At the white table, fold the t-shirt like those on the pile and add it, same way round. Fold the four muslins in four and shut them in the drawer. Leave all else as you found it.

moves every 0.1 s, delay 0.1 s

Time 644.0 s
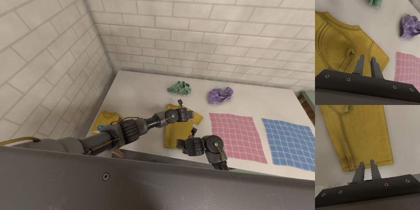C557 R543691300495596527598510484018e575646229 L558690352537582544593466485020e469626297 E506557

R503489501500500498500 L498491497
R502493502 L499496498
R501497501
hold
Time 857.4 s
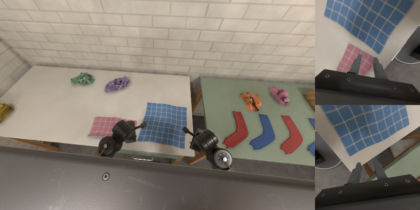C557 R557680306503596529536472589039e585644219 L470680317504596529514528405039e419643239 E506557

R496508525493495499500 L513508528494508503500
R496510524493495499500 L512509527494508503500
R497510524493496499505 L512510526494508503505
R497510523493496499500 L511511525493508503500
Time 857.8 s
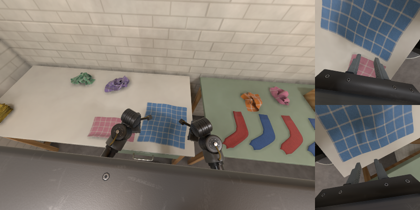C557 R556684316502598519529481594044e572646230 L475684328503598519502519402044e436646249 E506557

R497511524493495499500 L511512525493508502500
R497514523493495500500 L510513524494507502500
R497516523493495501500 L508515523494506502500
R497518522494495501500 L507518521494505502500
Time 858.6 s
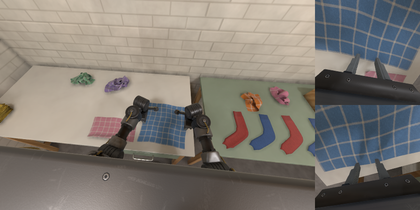C557 R553697334500600500516500599044e565643257 L482697346500600500485500401044e452641273 E506557

hold
R500500500500500500500
R500500500
hold
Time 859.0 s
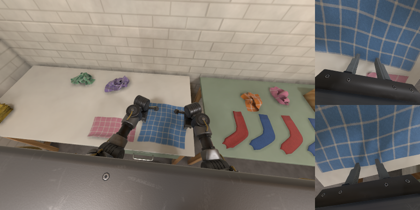C557 R554697335500600500516500599044e565642259 L482697346500600500485500401044e452641275 E506557

hold
R500502499 L500502500
R500504499 L500504500
R500505500 L499505500500501500500
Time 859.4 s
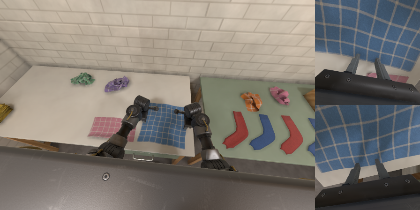C557 R553698335500600500516500599044e565643259 L482698346500600500485500401044e452641274 E506557

R500504500 L499505501
R500504500 L499505501
R500504500 L499504500
R500503500
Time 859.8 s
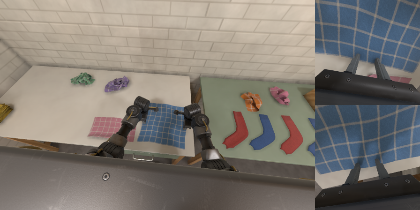C557 R553700335500600500516500599044e566642259 L481700346500600500484500401044e452641275 E506557

hold
L500500500
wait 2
L500501500
R500502500 L500502500
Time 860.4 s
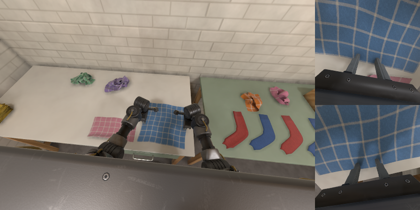C557 R553701335500600500516500599044e566643259 L481701346500600500484500401044e452641275 E506557

R500503500 L500503500
R500503500 L500504500
R500504500
hold
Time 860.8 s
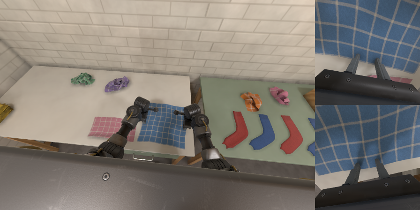C557 R553701335500600500516500599044e566642260 L481701347500600500484500401044e452641276 E506557

R500504500499500500493 L500504500499500500493
hold
hold
R501503499 L500504500500500500490
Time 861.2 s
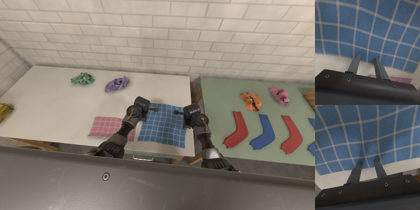C557 R553701336500600500516500599037e566642260 L482701347500600500484500401037e452641276 E506557

hold
L500504499500500500509
hold
R500504499500500500503
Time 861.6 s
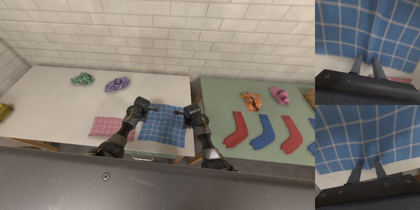C557 R553701335500600500516500599037e566642260 L482701347500600500484500401038e452641276 E506557

hold
hold
R500503499499500500493 L500504499499500500494
hold
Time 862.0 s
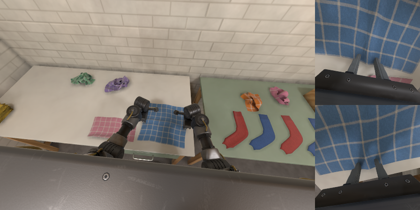C557 R553701335500600500516500599040e566642259 L482701347500600500484500401039e452641276 E506557

hold
R501504500
hold
hold
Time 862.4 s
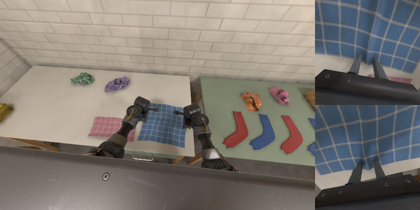C557 R553701335500600500516500599033e566642260 L482701347500600500484500401033e452641276 E506557

R500503500500500500497 L499504499500500500497
hold
R500504499
L500505500
R500503499500500500494 L500504500499500500495
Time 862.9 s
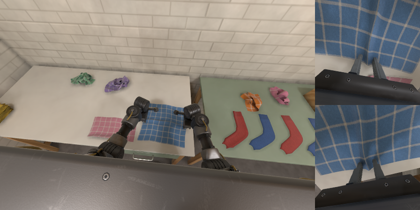C557 R553701335500600500516500599030e566642260 L481701347500600500484500401030e452641275 E506557

L499504500
R500504501
R501504500
R501504500499500500497 L499504500500500501495
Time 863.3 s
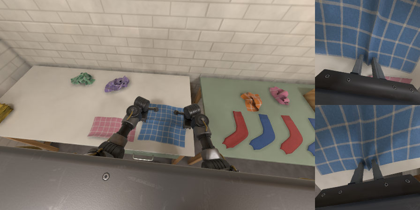C557 R553701335500600500516500599024e566643260 L482701347500600500484500401025e452641276 E506557

hold
R500503500
hold
R500504500500500500494 L500505500499500500496
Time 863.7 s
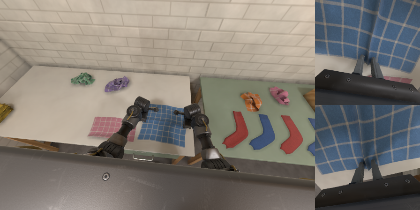C557 R553701335500600500516500599021e566642260 L482701347500600500484500401020e452641276 E506557

hold
L500504499
L500504499500500500500
R500503500500500500497 L499504499500500500495
hold
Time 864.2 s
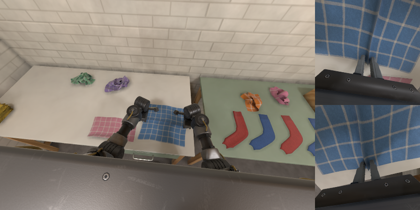C557 R553701335500600500516500599015e566642260 L482701347500600500484500401016e452641276 E506557

hold
R501504500
R501504500499500500496 L500504500499500500497
hold
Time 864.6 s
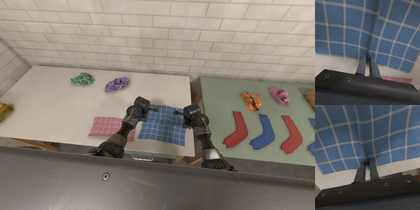C557 R553701335500600500516500599008e566643259 L482701347500600500484500401008e452641276 E506557

hold
R500503500
R500504500500501500497 L500504500500500500497
hold
R500503500500500500505 L499504499500500500505
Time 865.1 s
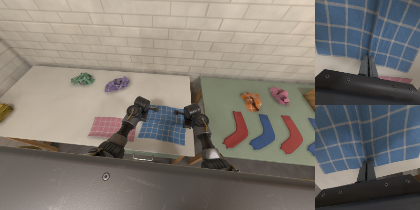C557 R553701335500600500516500599002e566642260 L482701347500600500483500401002e452641276 E506557

hold
R500504500500500500495 L500505500499500500495
hold
L500504499
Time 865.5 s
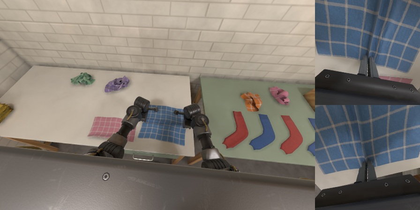C557 R553701335500600500516500599004e566642260 L482701347500600500483500401003e452641276 E506557

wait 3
R500503500
L499505499
hold
R500504500 L499504499
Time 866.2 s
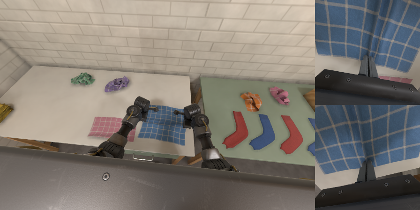C557 R553701335500600500516500599002e566643259 L482701347500600500483500401002e452641276 E506557

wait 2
R501499500 L499500499501499500500
R501494500502499500500 L499494499502499500500
R500486500504499500500 L500486500503499500500
R500480500505499499500 L500480500504499500500
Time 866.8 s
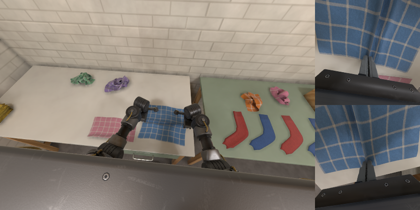C557 R553698335500600503515497599002e566643257 L481698346500600503485503401002e451641273 E506557

R500476501505499499500 L500477499506499499500
R501475502505499499500 L500475500506499499500
R501474504506499499500 L500474502506499499500
R501475505507499499500 L500475503507499499500
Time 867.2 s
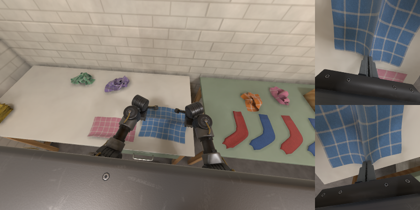C557 R554689336501600510514490599002e566643255 L482689347501599510486510402002e450642271 E506557

R501475506507499499500 L500476503508499499500
R501475506507499499500 L500475503508499499500
R501474507508499499500 L500474504507499499500
R501475508508499499500 L500475504507499500500
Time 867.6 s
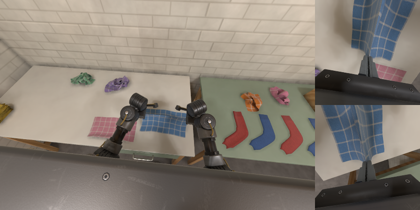C557 R554678338502598520512480597002e567644254 L482679348503598521487521403002e447643269 E506557

R501475508508499499500 L500475505508499500500
R501475507508499499500 L501475504508499499500
R501476506508499499500 L500476504508499498500
R501478505508499499500 L500478503508499499500
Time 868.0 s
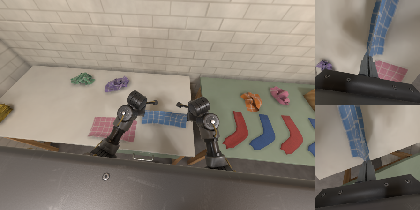C557 R554667341503594533510467594002e569644254 L482667350503594533490533406002e442643270 E506557

R501481505507500499500 L500481502507499499500
R500487504505500499500 L500487502505500499500
R500493502 L500493501
hold
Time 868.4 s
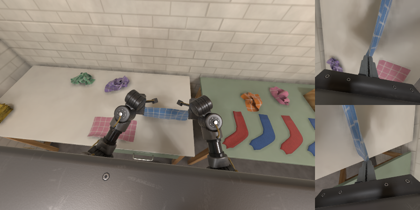C557 R554661343504592540510460591002e571644254 L482661351504592540490540409002e439643271 E506557

L500500500
R500500500
hold
hold
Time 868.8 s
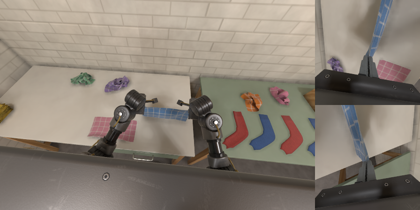C557 R554661343504592540510460591002e571644255 L482661351504592540490540409002e439643271 E506557

hold
hold
hold
hold
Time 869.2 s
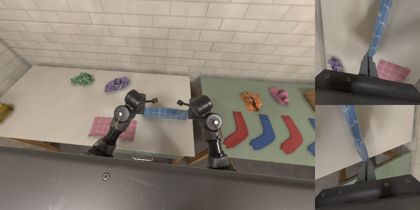C557 R554661343504592540510460591002e571644255 L482661351504592540490540409002e439643271 E506557

hold
hold
hold
hold
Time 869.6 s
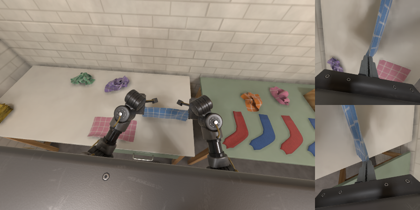C557 R554661343504592540510460591002e571644255 L482661351504592540490540409002e439643271 E506557

hold
hold
hold
hold
hold
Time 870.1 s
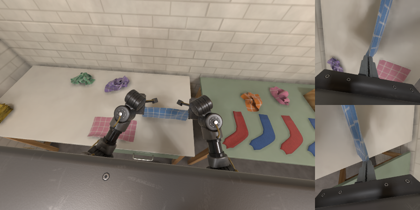C557 R554661343504592540510460591002e571644255 L482661351504592540490540409002e439643271 E506557

hold
hold
R500503497501500500500 L500502497501499500500
R500506494502500500500 L499505494
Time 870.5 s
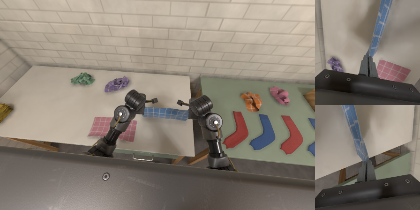C557 R554661343504592540510460591002e571644254 L482661350504592540490540409002e439643270 E506557

R499508490502500500500 L498509490502500500500
R499510486502500500500 L499510487503501500500
R498512484503500500500 L498512485503500500500
R498512484504500500500 L498512484503500500500
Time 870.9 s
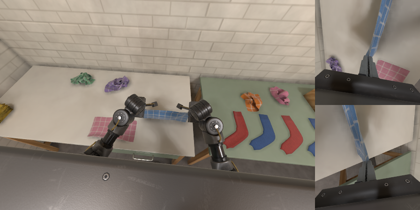C557 R554665338505590542510457590002e578645248 L482665346504590543490543410002e430643267 E506557

R498512483503500500500 L498512483503500500500
R499512482503500500500 L498511483503500500500
R498512482503500500500 L498511482503500499500
R498512482503499499500 L498512482503500499500
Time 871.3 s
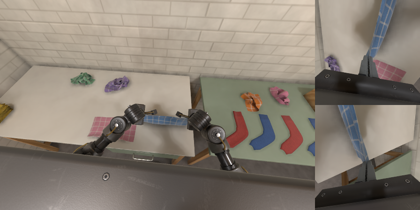C557 R553669332505588546510453588002e589644244 L481669340504588547491547412002e421641267 E506557

R498512483502499500500 L499513483
R498513484502500500500 L499513484502501500500
R497514484502500500500 L499514483502501500500
R497514485503499500500 L498514484503500499500
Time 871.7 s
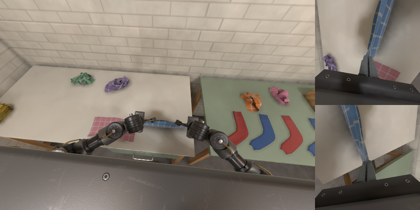C557 R552675324506586550509449586002e613634253 L480675332504586551491551414002e404633278 E506557

R496515484 L500515484502500499500
R498515484502500500500 L498515485502500500500
R497516483 L499515483502500500500
R500515485502500500500 L498514484
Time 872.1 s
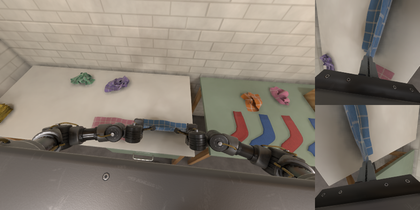C557 R551680317506584554509446584002e622618275 L479681325505584554491554416002e401620298 E506557

R498517483502500500500 L499515484502500499500
R500515485503500499500 L499516482502500499500
R499516484502500499500 L497515486
R500515485502500499500 L498516484501500501500
